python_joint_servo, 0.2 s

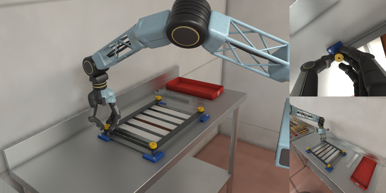R joints -33 60 -42 74 39 63 122, 858 136 65, -3 -3 -100, -70 -71 4, 23, tips 0 -20 175, 30 14 176, 0 26 179, -30 14 176. Torso joints 469. Camera 169 1003 665, 45 -80 -40, -88 -47 -5
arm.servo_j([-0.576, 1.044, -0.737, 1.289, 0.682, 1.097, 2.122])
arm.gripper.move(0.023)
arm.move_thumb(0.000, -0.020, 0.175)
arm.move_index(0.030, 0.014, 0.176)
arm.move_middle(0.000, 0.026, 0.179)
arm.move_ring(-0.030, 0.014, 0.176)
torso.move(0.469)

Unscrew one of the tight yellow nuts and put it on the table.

arm.servo_j([-0.544, 1.008, -0.654, 1.305, 0.599, 1.048, 1.747])
arm.gripper.move(0.008)
arm.move_thumb(0.000, -0.010, 0.171)
arm.move_index(0.030, 0.013, 0.176)
arm.move_middle(0.000, 0.013, 0.175)
